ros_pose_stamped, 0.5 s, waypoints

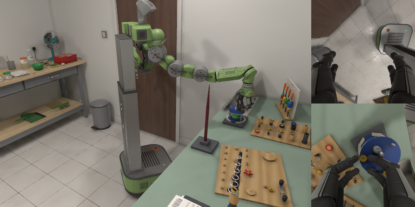R 597 -521 128, 0 0 -100, -24 97 0, 20, tips 18 -18 147, 18 18 147, -18 18 146, -18 -18 146. L 37 471 124, 0 0 -100, 0 -100 0, 126, tips 18 74 147, 18 -74 147, -18 -74 147, -18 74 147. Base. Camera -387 -1713 820, 26 87 -41, 96 -29 -3
right_pose: {position: {x: 0.5967, y: -0.5213, z: 0.1282}, orientation: {x: -0.120, y: 0.993, z: -0.001, w: 0.000}}
right_gripper: {position: 0.0199}
right_thumb: {thumb_x: 0.0184, thumb_y: -0.0179, thumb_z: 0.1468}
right_index: {index_x: 0.0184, index_y: 0.0180, index_z: 0.1468}
right_middle: {middle_x: -0.0184, middle_y: 0.0176, middle_z: 0.1463}
right_ring: {ring_x: -0.0184, ring_y: -0.0179, ring_z: 0.1464}
left_pose: {position: {x: 0.0368, y: 0.4714, z: 0.1242}, orientation: {x: -1.000, y: 0.000, z: 0.001, w: 0.000}}
left_gripper: {position: 0.1261}
left_thumb: {thumb_x: 0.0184, thumb_y: 0.0740, thumb_z: 0.1466}
left_index: {index_x: 0.0184, index_y: -0.0741, index_z: 0.1465}
left_middle: {middle_x: -0.0184, middle_y: -0.0741, middle_z: 0.1465}
left_ring: {ring_x: -0.0184, ring_y: 0.0741, ring_z: 0.1465}
base: {forward: 0.0000, left: 0.0000, turn_left: 0.000}

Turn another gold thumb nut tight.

right_pose: {position: {x: 0.5957, y: -0.5176, z: 0.1281}, orientation: {x: -0.215, y: 0.977, z: -0.001, w: 0.000}}
right_gripper: {position: 0.0186}
right_thumb: {thumb_x: 0.0184, thumb_y: -0.0154, thumb_z: 0.1468}
right_index: {index_x: 0.0184, index_y: 0.0154, index_z: 0.1468}
right_middle: {middle_x: -0.0184, middle_y: 0.0157, middle_z: 0.1463}
right_ring: {ring_x: -0.0184, ring_y: -0.0159, ring_z: 0.1463}
left_pose: {position: {x: 0.0367, y: 0.4715, z: 0.1241}, orientation: {x: -1.000, y: 0.000, z: 0.000, w: -0.001}}
base: {forward: -0.0001, left: 0.0000, turn_left: 0.000}
